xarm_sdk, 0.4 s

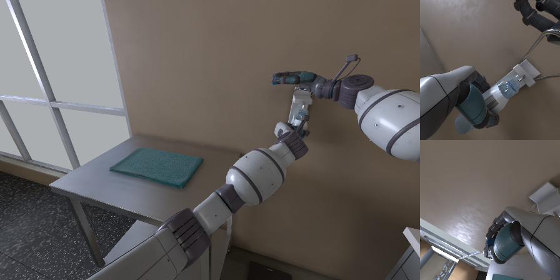R 995 23 468, -14 99 0, 99 14 0, 21, tips 22 36 153, 30 76 153, 6 80 154. L 1057 -97 243, 76 -61 -22, -62 -78 4, 53, tips 22 -20 153, 30 -92 154, 6 -93 154. Camera 207 30 565, 85 30 -44, 33 -94 0
right.set_servo_cartesian([994.5, 23.3, 468.1, -143.7, -89.7, 61.6])
right.set_gripper_position(149)
right.move_thumb(21.6, 36.5, 152.6)
right.move_index(29.8, 75.8, 153.1)
right.move_middle(6.3, 79.9, 153.9)
left.set_servo_cartesian([1057.4, -96.9, 243.4, 169.5, -77.0, -28.1])
left.set_gripper_position(375)
left.move_thumb(22.0, -19.6, 153.2)
left.move_index(30.0, -91.8, 154.4)
left.move_middle(6.2, -93.2, 154.3)

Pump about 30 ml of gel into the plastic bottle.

right.set_servo_cartesian([994.8, 24.1, 431.8, -112.1, -89.8, 30.0])
right.set_gripper_position(41)
right.move_thumb(24.1, 59.0, 146.0)
right.move_index(28.8, 63.8, 149.7)
right.move_middle(6.3, 69.4, 149.9)
left.set_servo_cartesian([1057.4, -97.1, 243.0, 169.5, -76.9, -28.1])
left.set_gripper_position(271)
left.move_thumb(23.7, -37.8, 150.9)
left.move_index(29.7, -79.6, 152.3)
left.move_middle(5.5, -88.3, 153.1)
